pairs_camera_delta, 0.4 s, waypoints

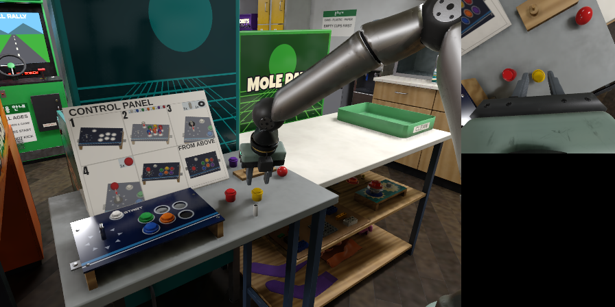R 75 72 849, -5 72 69, 99 -6 14, 39. Base. Camera 456, -1 -92 -38

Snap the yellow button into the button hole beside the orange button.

position x=+0 y=+22 z=+9 | base forward=+0 left=+0 turn_left=+0.0
